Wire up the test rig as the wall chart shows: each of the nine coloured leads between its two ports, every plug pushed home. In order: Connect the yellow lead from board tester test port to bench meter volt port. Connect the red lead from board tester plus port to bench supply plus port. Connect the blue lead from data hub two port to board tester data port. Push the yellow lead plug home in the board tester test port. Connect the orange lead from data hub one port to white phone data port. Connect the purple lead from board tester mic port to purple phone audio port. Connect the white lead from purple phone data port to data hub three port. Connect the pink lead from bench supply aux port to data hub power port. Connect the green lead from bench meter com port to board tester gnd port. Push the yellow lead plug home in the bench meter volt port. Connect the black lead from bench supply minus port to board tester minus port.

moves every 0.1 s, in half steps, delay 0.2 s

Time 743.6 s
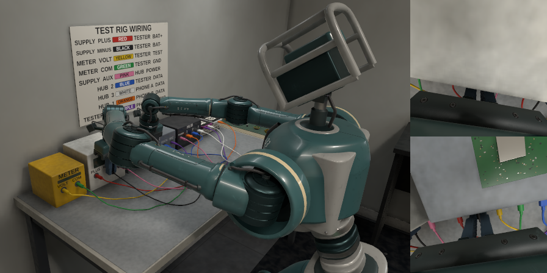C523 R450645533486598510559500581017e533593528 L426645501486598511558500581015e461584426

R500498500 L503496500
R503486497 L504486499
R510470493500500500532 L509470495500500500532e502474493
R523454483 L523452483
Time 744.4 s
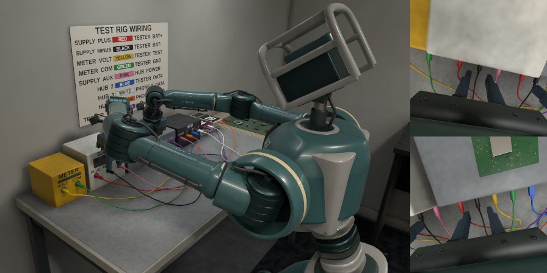C523 R456635528485598511559500581044e540587537 L433634497485598511558500581040e460575416

R577466445 L576464443
R556474457 L555474459
R534484475 L534484475
R516494488 L517494489
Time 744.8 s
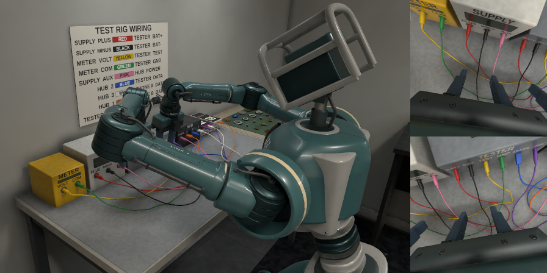C523 R473626516485598511558500581050e548582544 L450625484485598511558500581050e460569403

hold
hold
hold
hold
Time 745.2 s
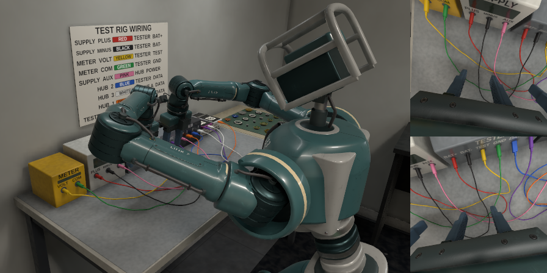C523 R476625514486598510559500581050e549582545 L453624482486598511558500581050e460568402

hold
hold
hold
hold
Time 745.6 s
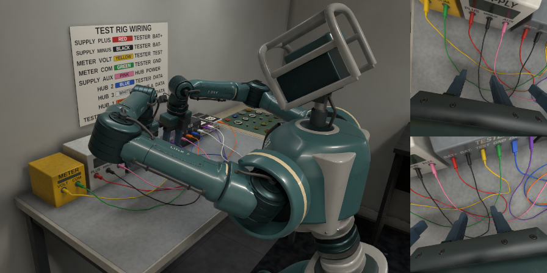C523 R476625514486598510559500581050e549582545 L453624482486598510558500581050e460568402

hold
hold
hold
hold
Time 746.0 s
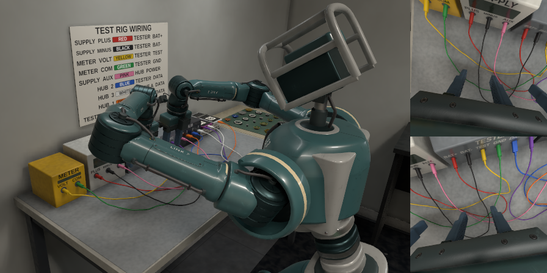C523 R476625514486599510559500581050e549582545 L453624482486598510558500581050e460568402

done
